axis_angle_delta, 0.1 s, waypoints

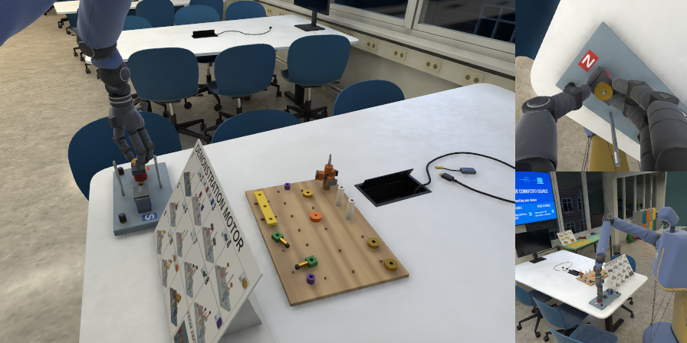R 704 75 99, 1 0 -100, -5 -100 0, 31, tips 0 -27 177, 15 26 178, -15 26 178. Base. Camera 123 -710 650, 71 43 -56, 51 -86 -1

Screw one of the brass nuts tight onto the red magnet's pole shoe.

position: -0.2 0.0 0.0; rotation: 0.00 0.00 1.00 42.9; gripper: 3.1; thumb: 0.0 0.0 0.0; index: 0.0 0.0 0.0; middle: 0.0 0.0 0.0
base: 0.0 0.0 0.1
